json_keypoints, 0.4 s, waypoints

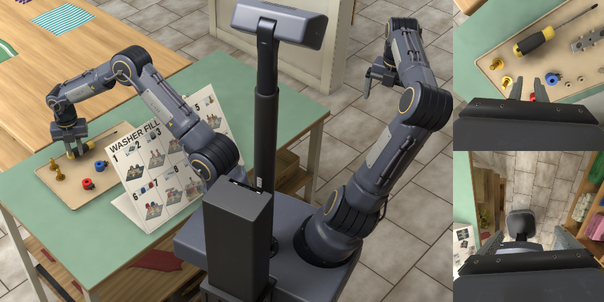R 418 -152 364, 0 0 -100, 0 -100 0, 110. L 30 730 84, 0 0 -100, 64 -77 0, 24. Base. Camera -909 -441 1383, 62 39 -68, 51 -86 -2
{"right": {"points": [418.2, -151.5, 484.2, 417.9, -86.6, 364.1, 417.9, -216.6, 364.2]}, "left": {"points": [29.3, 729.9, 203.7, 43.6, 713.0, 83.8, 15.5, 746.4, 83.7]}, "base": [0.0, 0.0, 0.000]}

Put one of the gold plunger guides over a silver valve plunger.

{"right": {"points": [417.8, -152.2, 484.2, 417.7, -87.3, 364.2, 417.7, -217.3, 364.2]}, "left": {"points": [18.9, 734.3, 189.1, 33.1, 717.8, 69.1, 4.9, 751.0, 69.1]}, "base": [-0.2, 0.2, -0.001]}
